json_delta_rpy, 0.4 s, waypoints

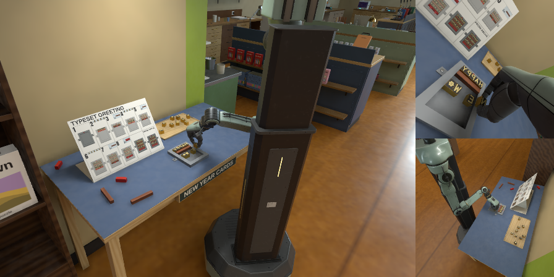R 148 350 61, 17 -13 -98, 77 63 5, 9, tips 19 36 149, 21 75 150, 8 54 75, -13 51 67. Base. Camera -1082 460 835, 85 -12 -51, -11 -99 4

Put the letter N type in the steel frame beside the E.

{"arm": {"position": {"x": -1.0, "y": 0.4, "z": -14.9}, "rotation": {"roll": -0.2, "pitch": 0.2, "yaw": 1.1}, "grip": 0.00, "thumb": {"thumb_x": 1.2, "thumb_y": 13.4, "thumb_z": -3.3}, "index": {"index_x": 2.0, "index_y": -11.0, "index_z": -3.0}, "middle": {"middle_x": 0.0, "middle_y": 0.0, "middle_z": -0.1}, "ring": {"ring_x": 0.0, "ring_y": 0.0, "ring_z": -0.1}}, "base": {"forward": -0.2, "left": -0.1, "turn_left": -0.1}}
